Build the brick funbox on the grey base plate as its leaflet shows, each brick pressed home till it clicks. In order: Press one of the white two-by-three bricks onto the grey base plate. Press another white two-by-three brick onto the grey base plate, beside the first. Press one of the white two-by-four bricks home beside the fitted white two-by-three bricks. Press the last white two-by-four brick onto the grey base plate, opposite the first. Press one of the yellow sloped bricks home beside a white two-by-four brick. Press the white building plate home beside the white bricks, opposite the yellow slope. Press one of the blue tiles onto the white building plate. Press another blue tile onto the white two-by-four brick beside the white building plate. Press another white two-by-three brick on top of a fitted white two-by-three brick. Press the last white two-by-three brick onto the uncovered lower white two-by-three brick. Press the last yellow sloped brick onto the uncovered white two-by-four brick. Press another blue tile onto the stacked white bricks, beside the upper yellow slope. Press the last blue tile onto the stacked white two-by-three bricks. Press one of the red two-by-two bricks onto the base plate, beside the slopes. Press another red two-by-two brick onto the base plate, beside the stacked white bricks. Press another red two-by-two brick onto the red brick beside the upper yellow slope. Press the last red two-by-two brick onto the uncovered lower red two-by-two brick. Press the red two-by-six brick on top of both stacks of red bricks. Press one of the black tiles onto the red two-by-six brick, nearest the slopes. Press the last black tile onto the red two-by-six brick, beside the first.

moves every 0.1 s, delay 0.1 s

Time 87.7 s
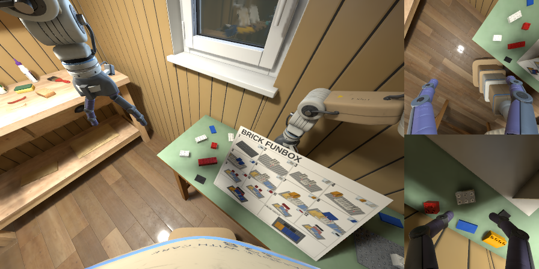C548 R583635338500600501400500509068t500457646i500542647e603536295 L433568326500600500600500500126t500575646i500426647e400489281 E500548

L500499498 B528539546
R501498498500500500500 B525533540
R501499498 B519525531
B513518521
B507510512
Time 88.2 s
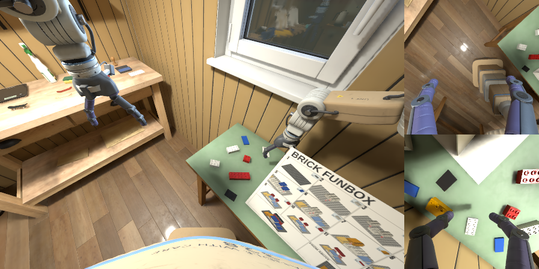C548 R583635338500600500400500509068t500457646i500542647e604536295 L433568326500600500600500500126t500575646i500426647e401489281 E500548

hold
hold
hold
hold
hold
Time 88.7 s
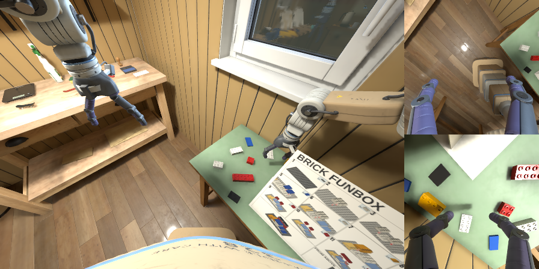C548 R582635338500600500400500509068t500457646i500542647e602536296 L432568327500600500600500500126t500575646i500426647e400490282 E500548

hold
hold
hold
R491495501
R480493504500501500500
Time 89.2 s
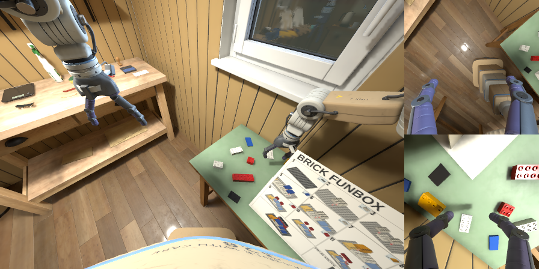C548 R581634339500600500400500509068t500457646i500542647e602536296 L432568327500600500600500500126t500575646i500426647e400490282 E500548

R465493508500502500500
R454496510500503500500
R445497511500504500500
R442498508500504500500
R441498503500504500500
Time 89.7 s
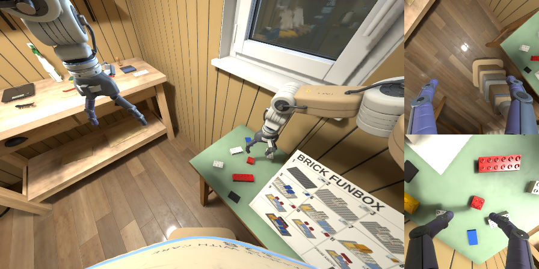C548 R556633344500600500401500515068t500457646i500542647e583538304 L432568327500600500600500500126t500575646i500426647e400490282 E500548

R442499497500504500500
R441499491501504500500
R443499486501504500500e457502501
R447503483500504500500
R453508483500503500500
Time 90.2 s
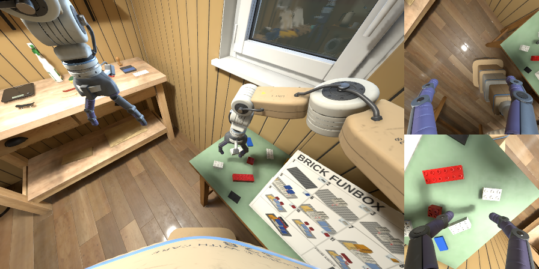C548 R525634340500600500403500523068t500457646i500542647e560541305 L432568327500600500600500500126t500575646i500426647e401490282 E500548

R466513487
R483513493501501501500
R494508496501501501500
hold
hold
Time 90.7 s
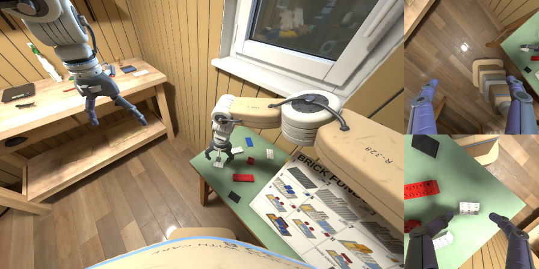C548 R515639337500600500403500525068t500457646i500542647e551545304 L433568327500600500600500500126t500575646i500426647e401490282 E500548

R501499499500500500500
hold
hold
R502498498
hold
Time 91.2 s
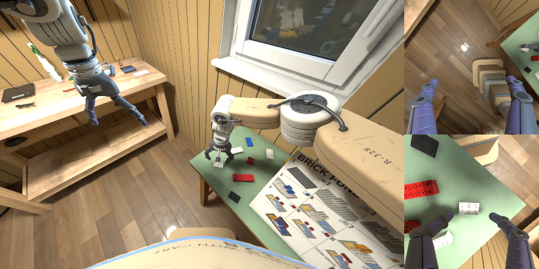C548 R515639337500600500403500525068t500457646i500542647e551545304 L432568327500600500600500500126t500575646i500426647e401490282 E500548

hold
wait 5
R503499498
hold
hold
hold
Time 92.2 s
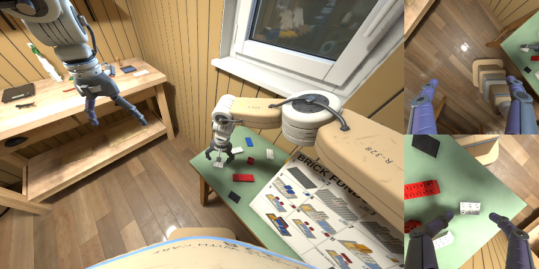C548 R516639337500600500403500525068t500457646i500542647e551545304 L432568327500600500600500500126t500575646i500426647e401490282 E500548

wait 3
R503505498t500505500i500495500
R504512498
R503515498t500505500i500495500
R502514498t500505500i500495500
R501510498t500505500i500495500
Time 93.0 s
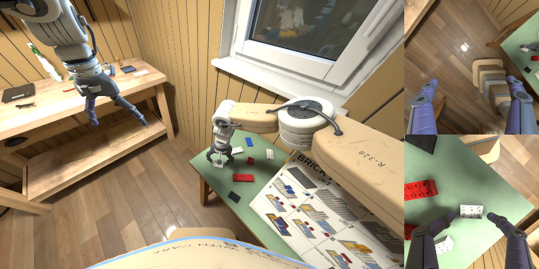C548 R516646337500600500403500525057t500463646i500537647e550550303 L432568327500600500600500500126t500575646i500426647e401490282 E500548

R501506498500501500500t500505500i500495500
R501502498t500505500i500495500
Rt500505500i500495500
Rt500505500i500494500
Rt500501500i500499500
Rt500509498i500485496
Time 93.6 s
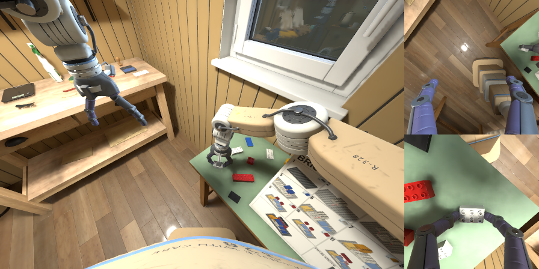C548 R516648336500600500403500526045t500469646i500531647e549551302 L432568327500600500600500500126t500575646i500426647e401490282 E500548

R501495499t500518494i500472490
R501489499t500526491i500462484
R502483498i500465485
R503478498t500526491i500464485
R503470499
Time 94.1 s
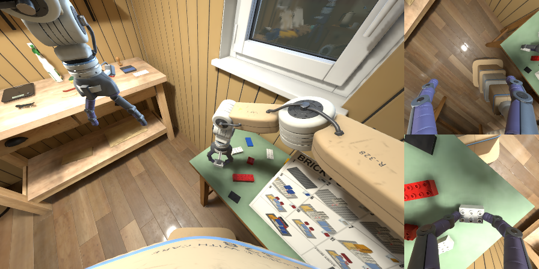C548 R516641337500600500403500526002t500488641i500507639e552547304 L432568327500600500600500500126t500575646i500426647e401490282 E500548

R507463501t500514495i500482493
R517456507i500487496
R521462510t500493506i500511510e513473501
R513479505t500495505i500509508e504481501
R505494500t500498504i500507507e498496501
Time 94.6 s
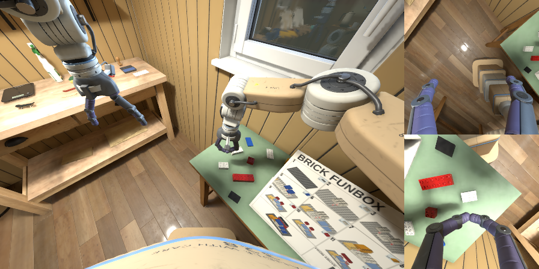C548 R523624340500600500403500526004t500487644i500507644e559534305 L432568327500600500600500500126t500575646i500426647e400490282 E500548

Rt500502502i500500503e496500500
Rt500504501i500497501
R500499498t500505500i500495500
Rt500506500i500496500
Rt500504499i500495498
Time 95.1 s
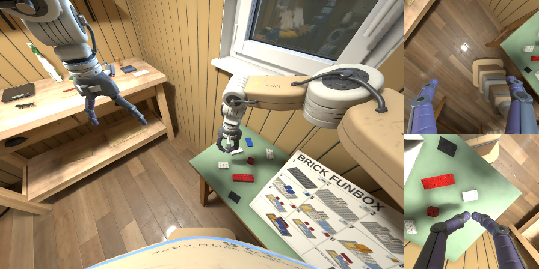C548 R523624340500600500403500526000t500491646i500506647e559534305 L432568327500600500600500500126t500575646i500426647e401490282 E500548

Rt500504497i500493496
R501497498t500492500i500506499
Rt500476501i500526501
Rt500471501i500530501
Rt500474499i500531500
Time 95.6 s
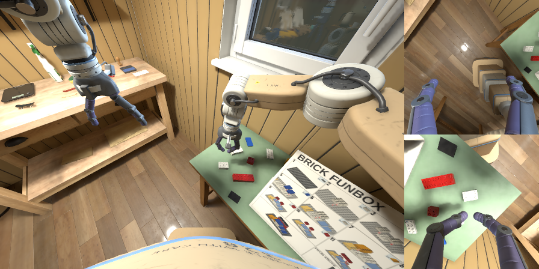C548 R523623340500600500403500526034t500473647i500523647e559534305 L432568327500600500600500500126t500575646i500426647e401490282 E500548

Rt500485499
hold
Rt500497500
hold
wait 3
R501505496500497500500
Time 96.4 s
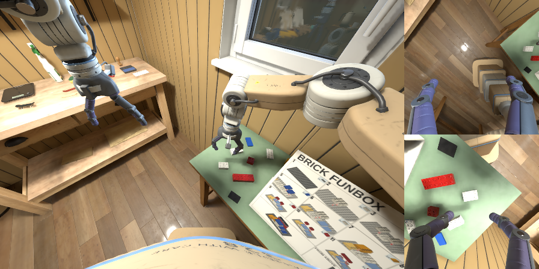C548 R523624340500600500403500526068t500457646i500542646e559534305 L432568327500600500600500500126t500575646i500426647e401490282 E500548

R501514494500493500500
R501525490500490500500
R501531488500488500500
R502527490501489501500
R501518493501492501500
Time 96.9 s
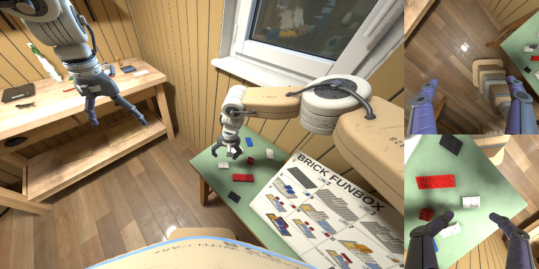C548 R523635336500600499400500510068t500457646i500542646e560541305 L432568327500600500600500500126t500575646i500426647e401490282 E500548

R501509495500495500500
hold
hold
hold
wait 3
R501506499t500505500i500495500
